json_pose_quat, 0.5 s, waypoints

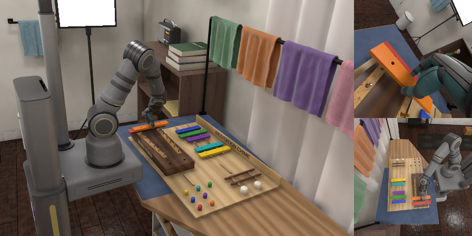R 365 240 105, 12 0 -99, 0 100 0, 16, tips 13 19 105, 13 57 106, 5 36 57. Base. Camera -250 -1035 838, 46 77 -44, 87 -49 4
{"arm": {"position": [0.365, 0.240, 0.105], "rotation": [0.063, 0.002, 0.998, 0.000], "gripper": 0.016, "thumb": [0.013, 0.019, 0.105], "index": [0.013, 0.057, 0.106], "middle": [0.005, 0.036, 0.057]}, "base": [0.000, 0.000, 0.000]}

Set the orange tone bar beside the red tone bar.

{"arm": {"position": [0.366, 0.241, 0.099], "rotation": [0.062, 0.002, 0.998, 0.000], "gripper": 0.000, "thumb": [0.014, 0.025, 0.103], "index": [0.014, 0.050, 0.104], "middle": [0.005, 0.036, 0.058]}}
